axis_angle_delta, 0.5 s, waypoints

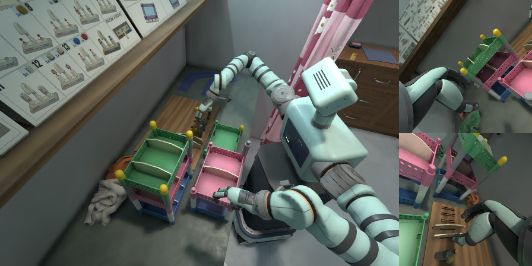R 470 -250 223, -2 4 -100, 90 45 0, 38, tips 12 14 105, 20 65 106, 6 65 105. L 487 258 389, 27 -11 -96, -85 45 -29, 38, tips 12 -14 104, 20 -65 105, 6 -65 105. Base. Camera 604 448 935, -10 -64 -76, -99 12 3

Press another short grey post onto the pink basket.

right position: 0.5 -5.9 -7.5; rotation: -0.33 -0.18 -0.93 6.8; gripper: 3.8; thumb: 0.0 0.0 0.0; index: 0.0 0.0 0.0; middle: 0.0 0.0 0.0
left position: 0.0 0.0 0.0; rotation: 0.88 -0.34 0.32 0.1; gripper: 3.9; thumb: 0.0 0.0 0.0; index: 0.0 0.0 0.0; middle: 0.0 0.0 0.0
base: 0.0 0.0 0.0
